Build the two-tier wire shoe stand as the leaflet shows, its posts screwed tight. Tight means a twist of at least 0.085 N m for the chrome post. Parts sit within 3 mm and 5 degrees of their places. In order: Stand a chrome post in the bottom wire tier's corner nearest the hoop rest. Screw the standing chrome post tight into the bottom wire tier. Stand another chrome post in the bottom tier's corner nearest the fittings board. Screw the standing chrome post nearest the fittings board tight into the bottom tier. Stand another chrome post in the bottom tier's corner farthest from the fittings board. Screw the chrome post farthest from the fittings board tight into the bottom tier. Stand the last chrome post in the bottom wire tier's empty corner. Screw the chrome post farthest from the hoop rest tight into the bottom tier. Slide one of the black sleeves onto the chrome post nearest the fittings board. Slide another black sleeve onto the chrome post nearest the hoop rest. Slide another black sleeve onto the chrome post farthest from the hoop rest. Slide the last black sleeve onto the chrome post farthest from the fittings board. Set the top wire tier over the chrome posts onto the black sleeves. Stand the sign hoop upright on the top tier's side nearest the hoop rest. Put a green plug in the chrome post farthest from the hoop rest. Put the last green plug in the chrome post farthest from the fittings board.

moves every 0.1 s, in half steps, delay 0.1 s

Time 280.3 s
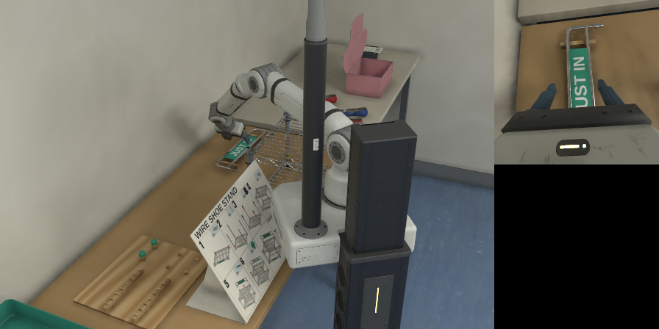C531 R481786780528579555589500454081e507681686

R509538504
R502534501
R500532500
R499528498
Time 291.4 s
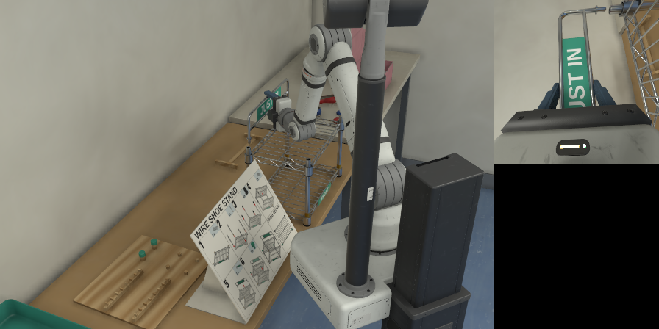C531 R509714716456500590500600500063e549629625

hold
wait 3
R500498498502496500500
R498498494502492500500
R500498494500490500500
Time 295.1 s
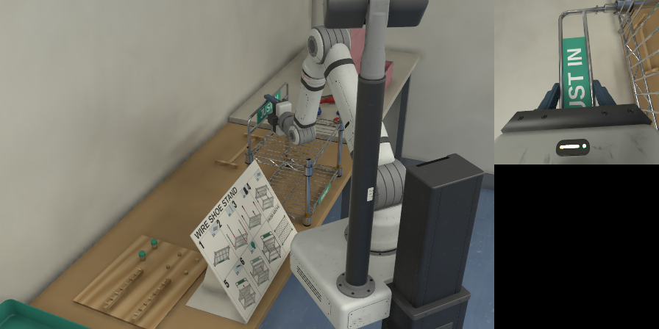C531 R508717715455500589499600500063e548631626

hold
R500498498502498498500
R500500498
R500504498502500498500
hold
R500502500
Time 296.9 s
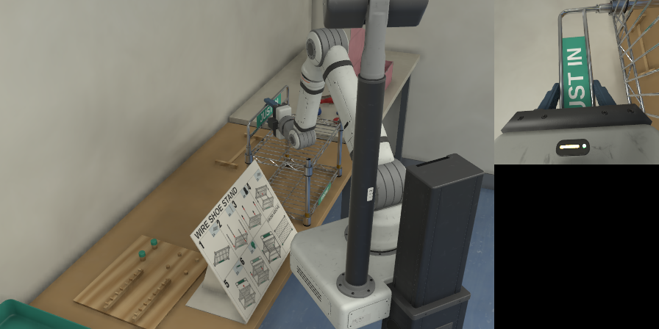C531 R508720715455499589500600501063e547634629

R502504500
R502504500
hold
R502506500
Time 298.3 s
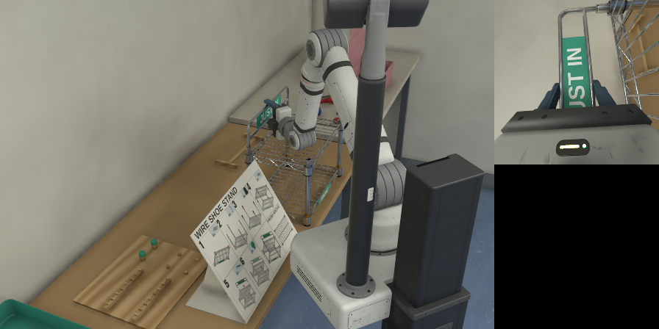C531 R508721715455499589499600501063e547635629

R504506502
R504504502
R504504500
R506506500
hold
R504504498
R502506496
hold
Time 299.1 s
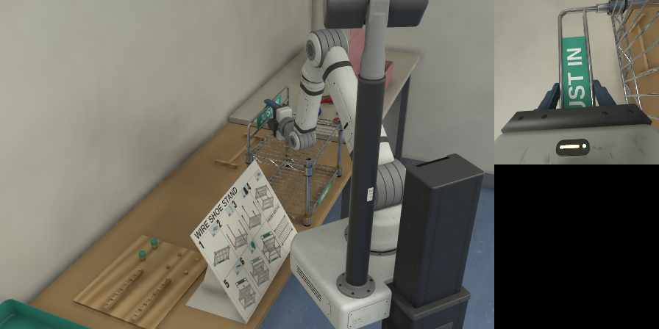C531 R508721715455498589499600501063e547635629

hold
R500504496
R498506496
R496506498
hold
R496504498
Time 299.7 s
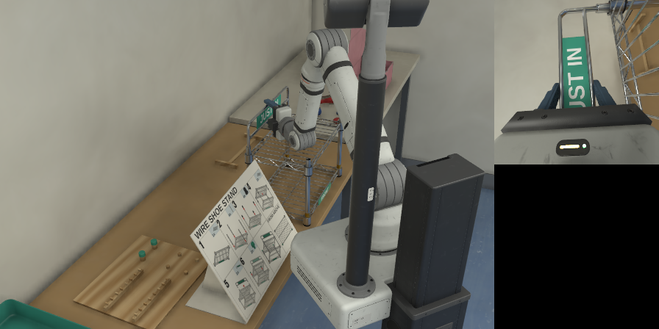C531 R508721715455499589500600501063e547635629

R496504500
R496504502
hold
R498504504
R500504504
R502504504
R502504504
R504506504
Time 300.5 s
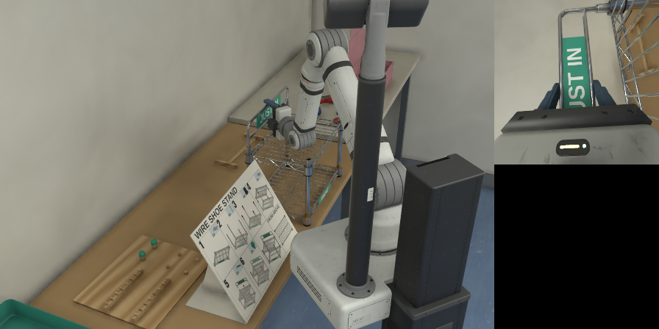C531 R508721715455499589500600501063e547635629

R508504504
hold
R510506502
hold
R512506502
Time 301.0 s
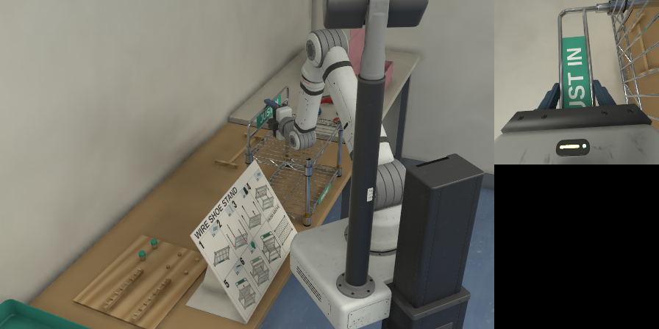C531 R508721715454499589499600501063e547635630

R512506500
R508506500500500496500
R502506498500496496500
R498506498500494496500
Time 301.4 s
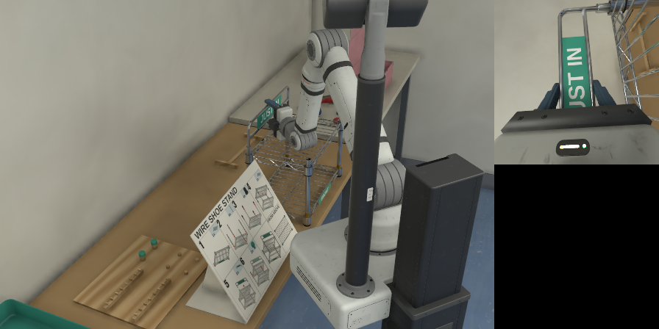C531 R509721715454498589498600501063e548635630

R496506498500494496500
R494506496
hold
R496504498
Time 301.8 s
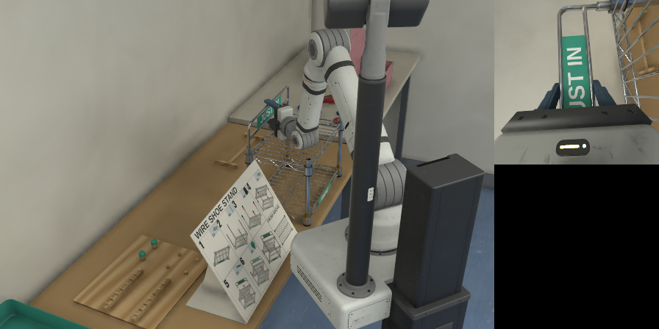C531 R508721715452499587500600501063e548635630

R496504498500500500500
R496504496
R496506494
hold
R494504494
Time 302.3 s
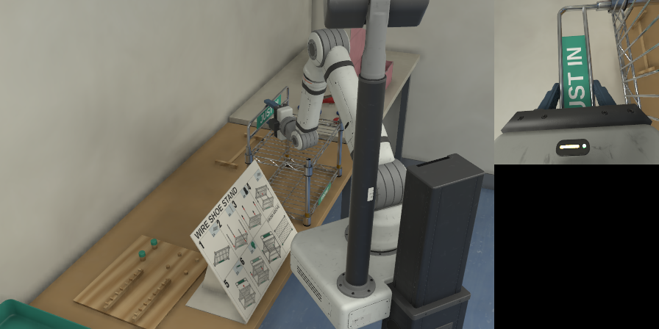C531 R508721714452499588499600501063e548635630

hold
R492506494
R490506494
R488504492
R486504493
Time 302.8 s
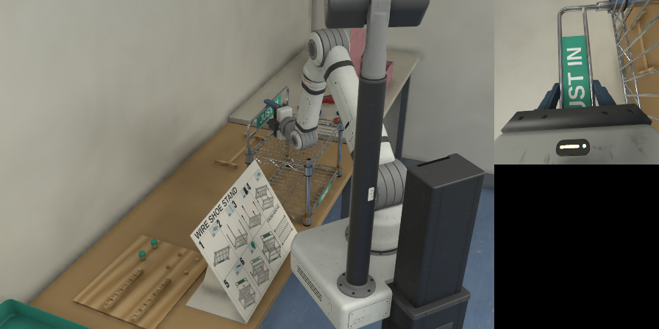C531 R508721714452499588500600501063e548634629

R498500500500500500500
hold
hold
hold
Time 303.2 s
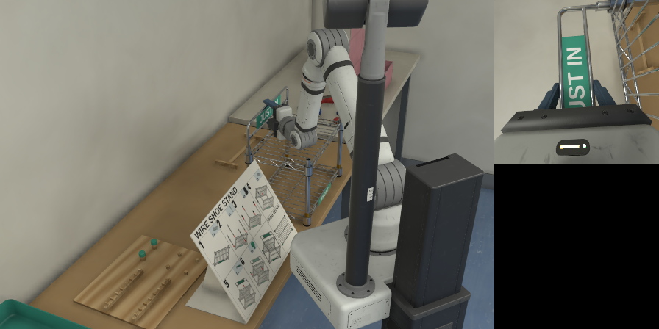C531 R508721715453500588500600500063e548634629

hold
R500500498502500500513
hold
hold
hold
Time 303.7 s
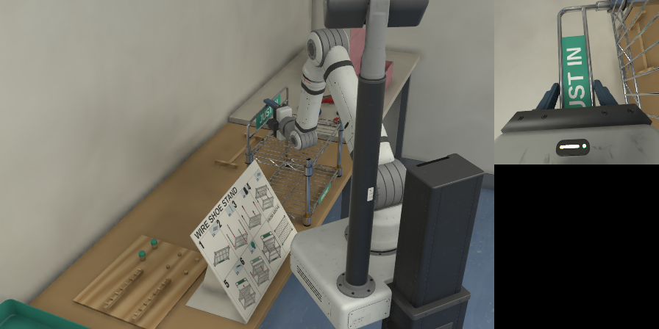C531 R508721714453499588500600500072e548634629

R504500496
R513500478
R523494459
R526482449
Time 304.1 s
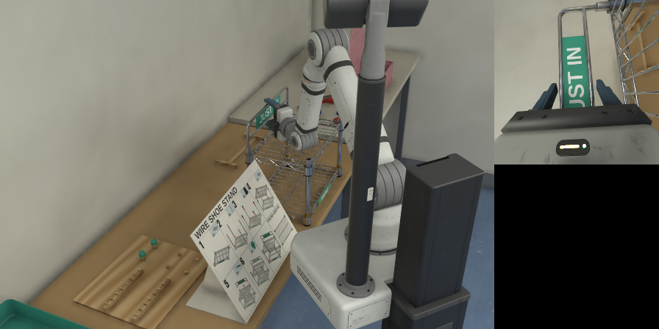C531 R509721713453499588500600501076e548634629

R524470451
R519466461
R515468473
R508482488
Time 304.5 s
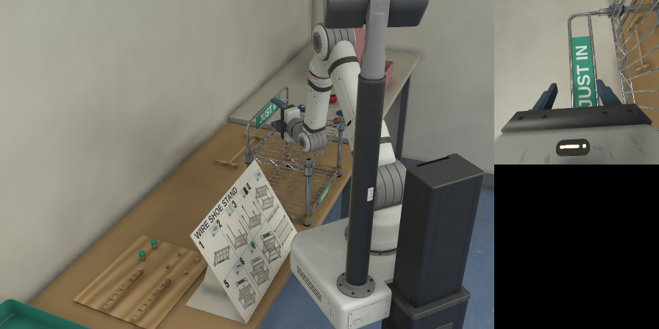C531 R514716703453499588500600501076e551627624

hold
hold
hold
R491492474498492494462
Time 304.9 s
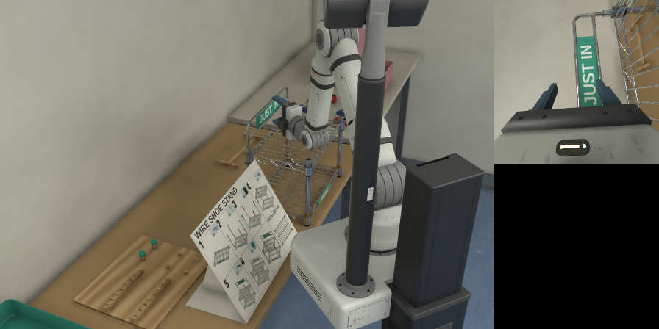C531 R515714701453499588500600501076e552625622

R478488449496486488500
R467480425497478482500
R459480411499472476500
R453480404499468474500
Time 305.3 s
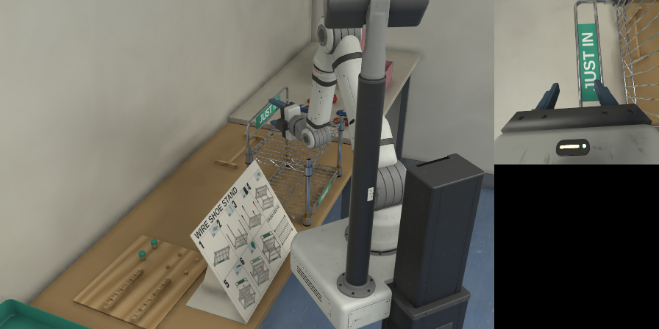C531 R511711692445505583508600500064e553620615

R444480400503466474500
R436482402507462474500
R431486406509460474500
R425490413511458474500
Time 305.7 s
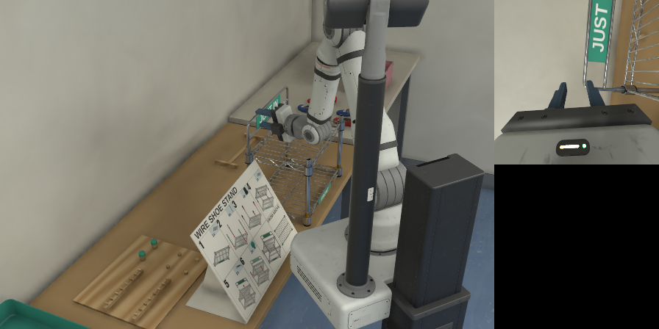C531 R499707671428515568526596506038e555610601

R419494417515458475500
R417498423517458475500
R415500429517456477500
R414504435519456477500
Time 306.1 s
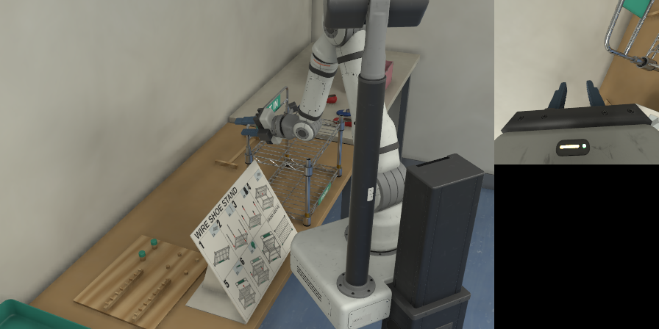C531 R483706654415524546539589525038e553607592

R416514439521458477500
R416526445521460477500
R420534451523460477500
R424544457523460477500
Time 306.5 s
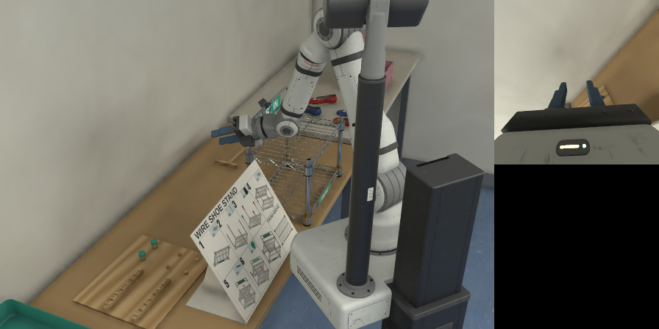C531 R465708640409534523541576550038e547607590

R429556463523460477500
R433570468523462477500
R437580474525464475500
R441588480525464475500
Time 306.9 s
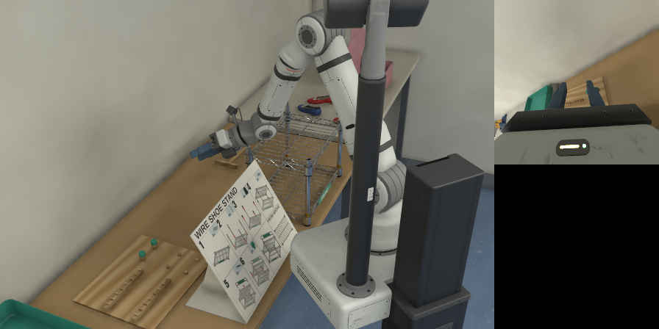C531 R449720632412547504535558573038e536613594

R443592486525464477500
R446594490525466479500
R446594490527466481500
R446594488529466483500
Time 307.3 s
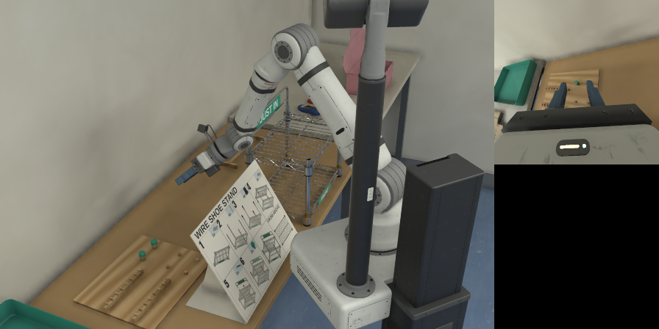C531 R437740628422562493521538590038e522624600

R448594490529466483500
R448594492531466485500
R448592492532466487500
R456590494526472491500
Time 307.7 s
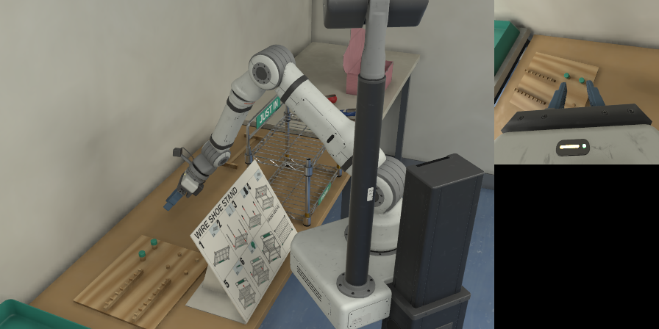C531 R426760626432573489500515599038e508639603

R466586495520478493500
R482572499512488496500
R494552500
R500526500
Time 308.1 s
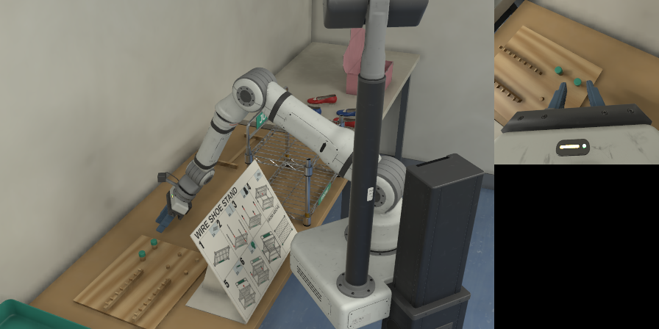C531 R418779625439578489484501599038e498654604

hold
hold
hold
hold
R488512498
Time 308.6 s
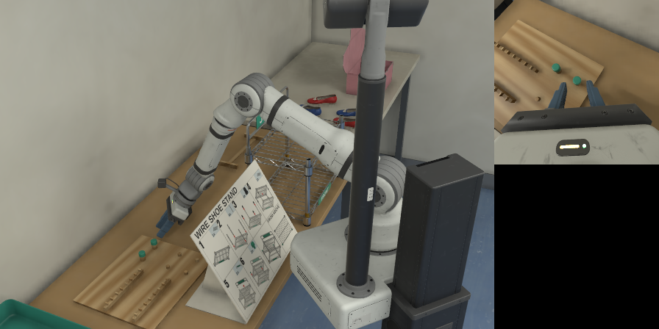C531 R418782625439578490484501599038e497657605

R474526495
R474536495
R482536497
R488532498
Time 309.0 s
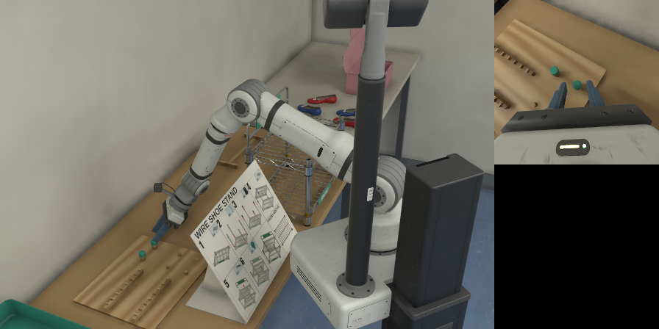C531 R414787624439578489484501599038e494662604

R492528498
R494518500
hold
hold
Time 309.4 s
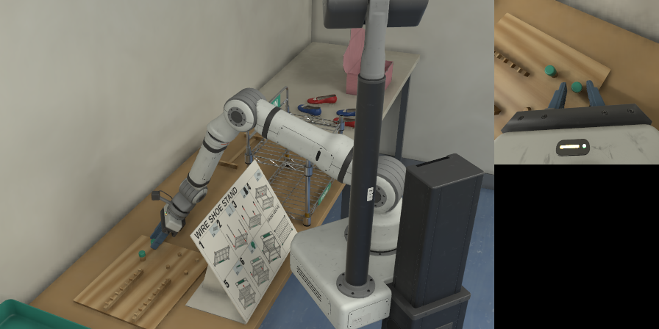C531 R412793624439578489484501599038e492667605

hold
hold
R500498500500500502474
hold
hold
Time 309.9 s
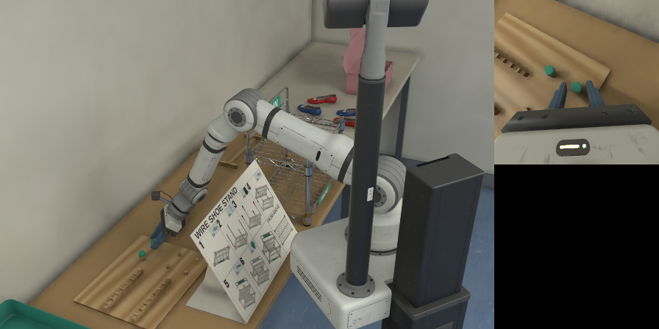C531 R412793624438578490484501599038e492667605

hold
hold
hold
hold
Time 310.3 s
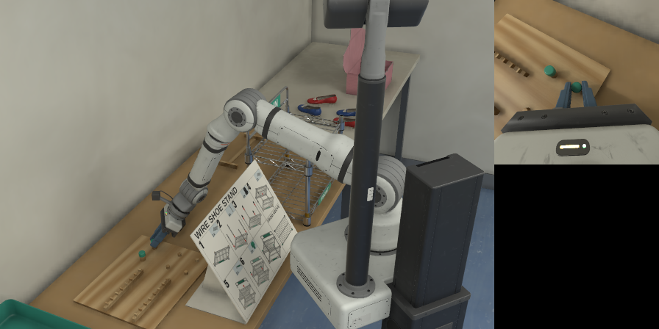C531 R412793624438578490484501599019e492667605

hold
R502474500
R502448500
R508424500500498500500
R516416501
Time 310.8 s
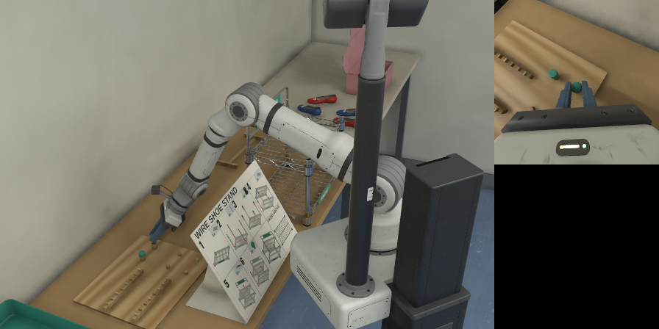C531 R413785624438578490484500599019e493663604

R532408505502496500500
R548406506502496500500
R558406508502494502500
R560408510502494504500
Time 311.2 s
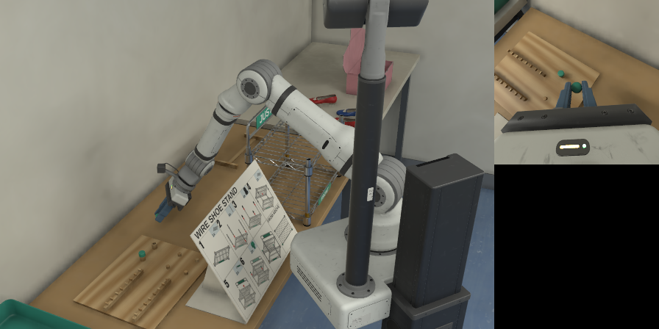C531 R420766625438578489481499598019e501646602

R560408510502494504500
R558406510502496504500
R560406512504496504500
R562408512504496506500
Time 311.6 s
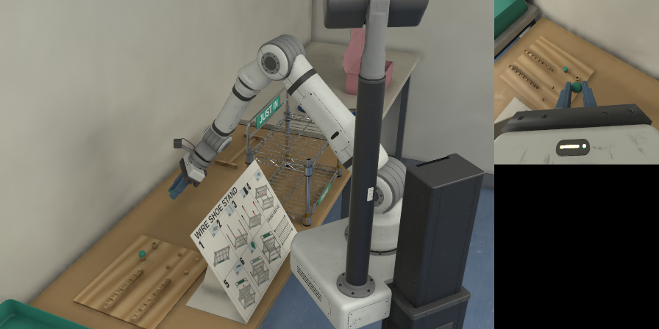C531 R433746628436576488478496598019e515630600

R569414514506496506500
R573418513506498506500
R579426515506500504500
R585434515504500502500
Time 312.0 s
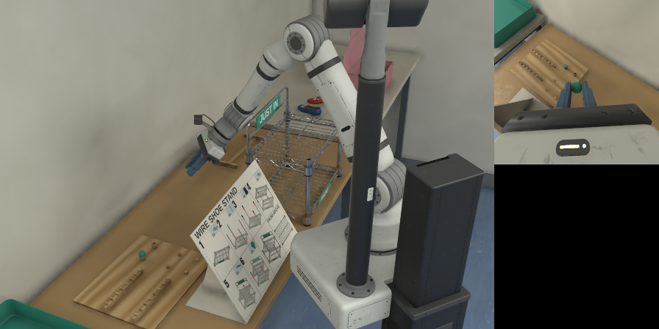C531 R448728631432573491477491597019e531616595

R593444519504502502500
R599452520504504500500
R603464520502506498500
R605474520500508498500
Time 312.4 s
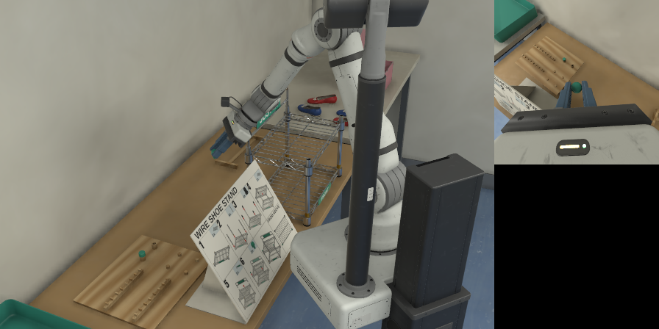C531 R468716635432573494479488597019e547607588

R607486522500510496500
R609494522498512496500
R609502522496514494500
R609510524494516494500
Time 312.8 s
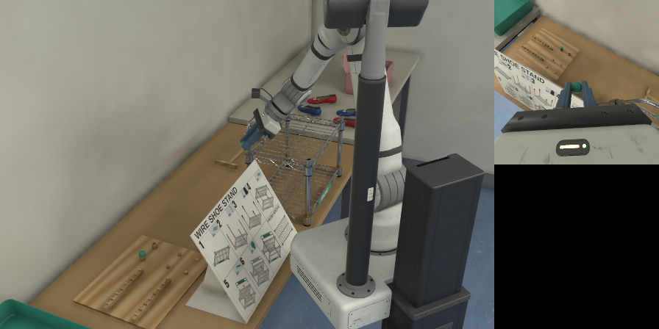C531 R491713639433574499486489598019e559602583

R609514524494518494500
R611514524494518494500
R611514524494518496500
R611516522492520496500
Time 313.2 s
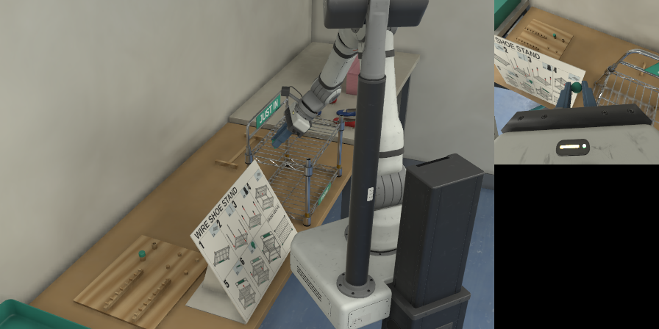C531 R514715644435576504498494600019e567601581

R609516524492520496500
R607516524494520496500
R599526522494518498500
R583538519496516498500
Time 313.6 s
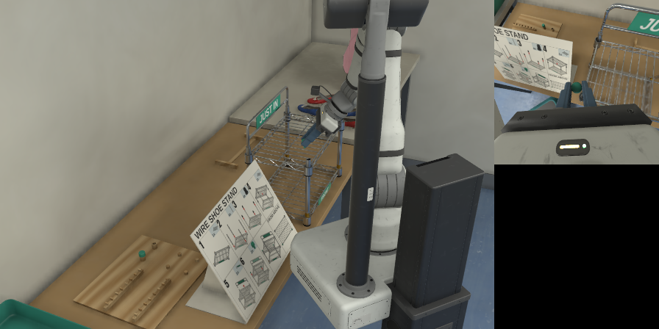C531 R537718649437577509512498599019e573601583

R550548512498510498500
R520548505
R504530502
hold
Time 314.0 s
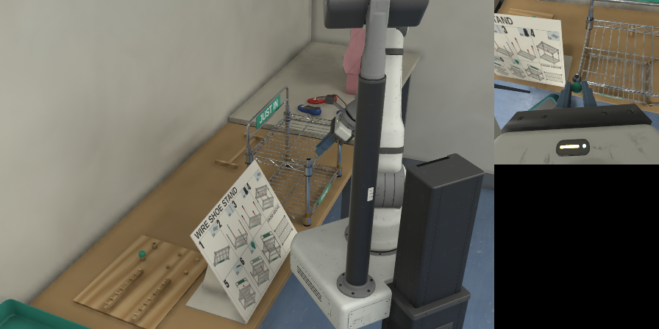C531 R546728651438578511518500598019e577604591

hold
hold
hold
R480502505
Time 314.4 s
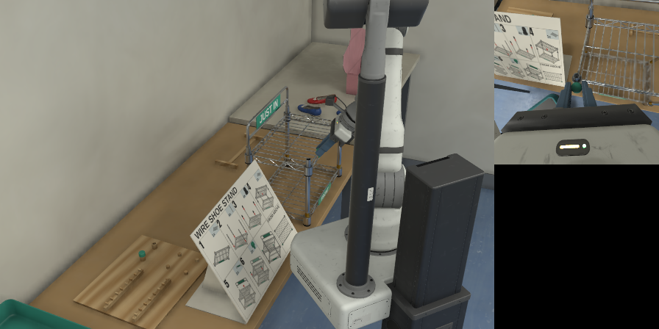C531 R546728651438578512518500598019e577604592

R462504507
R458508508498500500500
R466510505
R482506503
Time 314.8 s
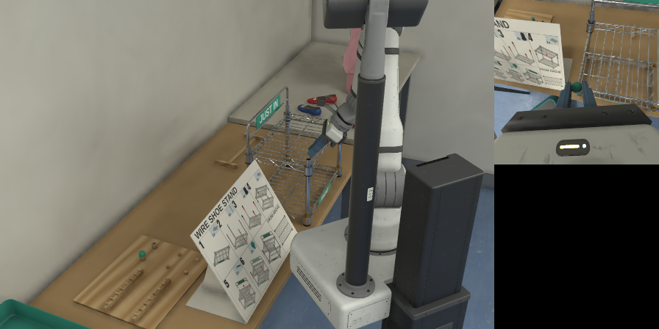C531 R539729652439578511518501598019e575605594

hold
hold
hold
R500500500
hold
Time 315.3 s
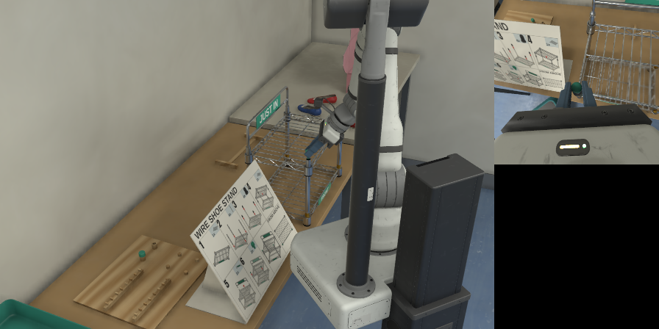C531 R537730652438578511518501598019e574605595

hold
R500502500500502500500
R500506500
R500510498
R500510500
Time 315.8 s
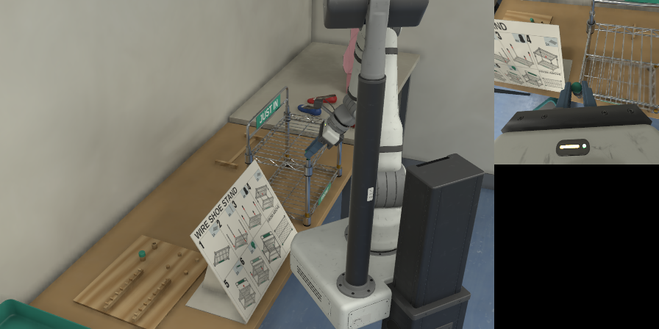C531 R537731652438578511519501598019e574606596

R500510500
R500510500
R500510500
R500510500
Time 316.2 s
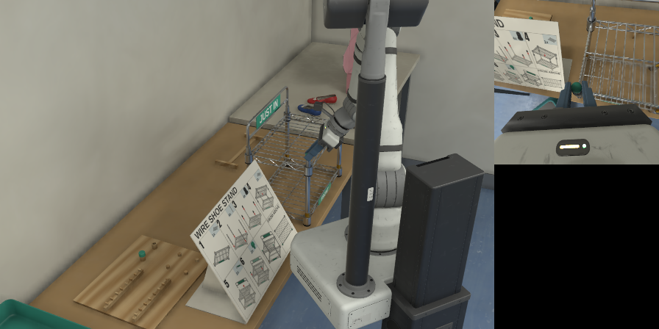C531 R537733652438578511519501598019e574607598

R500510500
R500510500
R500510500
R500500500
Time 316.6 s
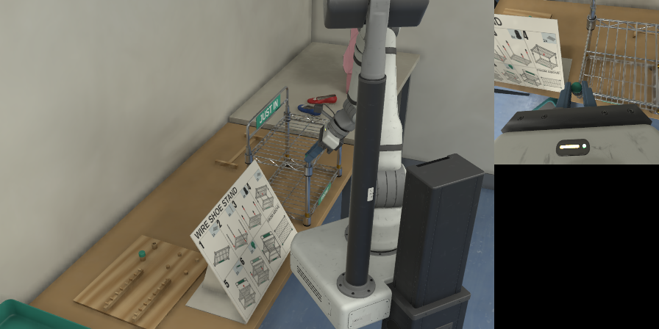C531 R537735652438578512519500598019e574607600

hold
hold
hold
hold
hold
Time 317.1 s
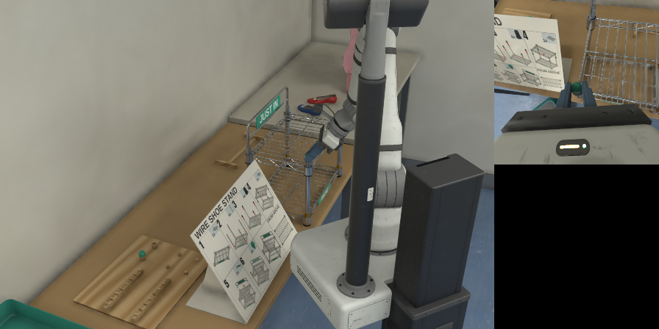C531 R537735652438578511519501598019e574607599

R500500500500500500519
hold
hold
hold
hold
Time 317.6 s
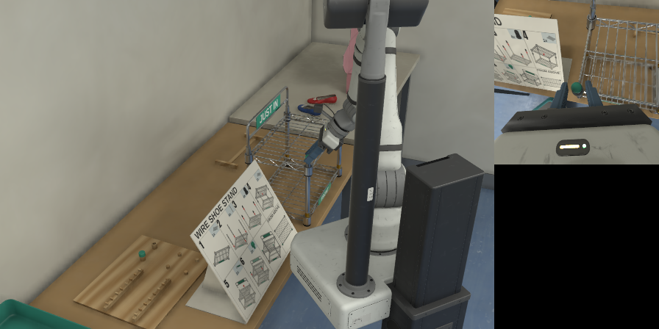C531 R537735652438578511519501598038e574607599

hold
R502496500
R512478498
R522456493
R515440485500496500500
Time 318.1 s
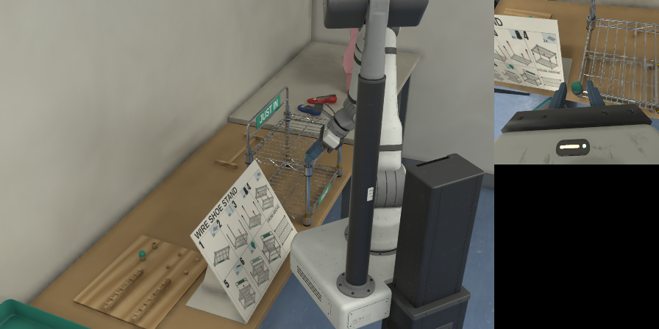C531 R538733652438578511519501598038e574606598

R495436480500492500500
R451456476502486500500
R413482469502480502500
R391498468502476502500
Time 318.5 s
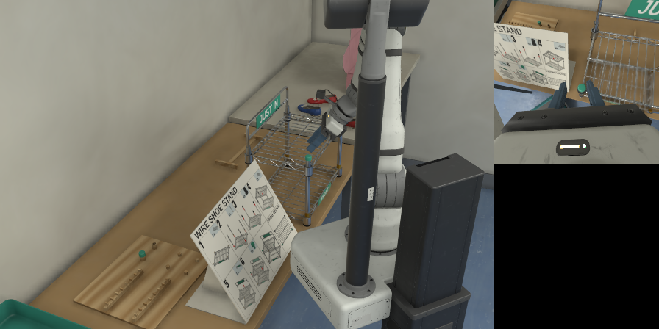C531 R537721648438578509514500599038e574602585

R389502468502476502500
R389500466502478504500
R391500466502478504500
R389500468502480504500
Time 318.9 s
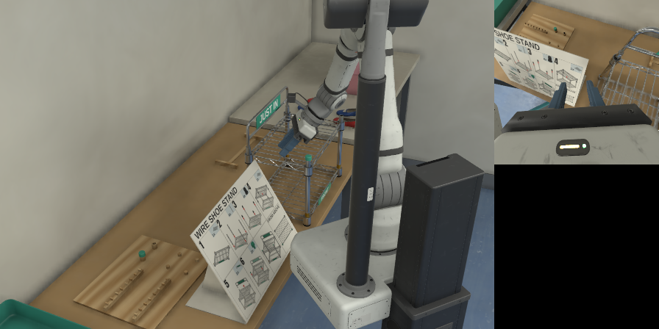C531 R513721641436577499497498600038e566602586

R389500468504480504500
R389500468504480504500
R389502468504482506500
R391510470502484506500
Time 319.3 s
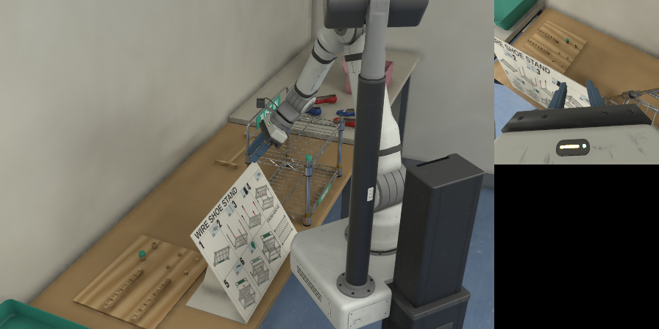C531 R490721634436576492482496598038e557604587

R391516470500486504500
R393524470500488502500
R395532470500490502500
R397542472498492502500
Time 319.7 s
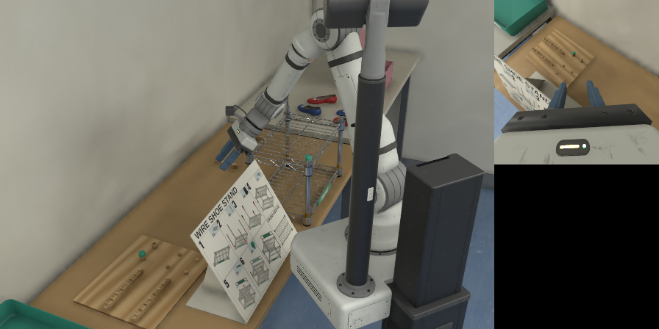C531 R467724627435575485472494596038e545608590

R401552474496494502500
R407562475496494500500
R411568475
R417574477498498498500
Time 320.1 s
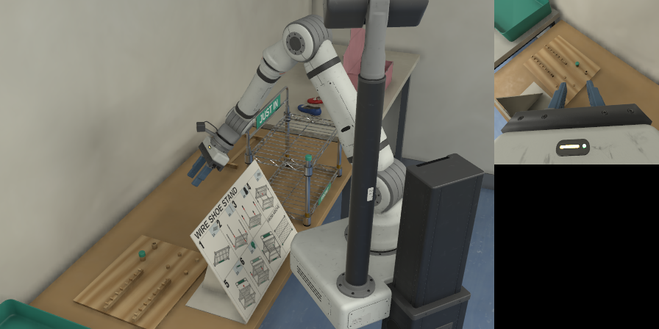C531 R446735621436574480467496594038e528618595

R423580479496500496500
R425586481
R427588483498500498500
R427588483
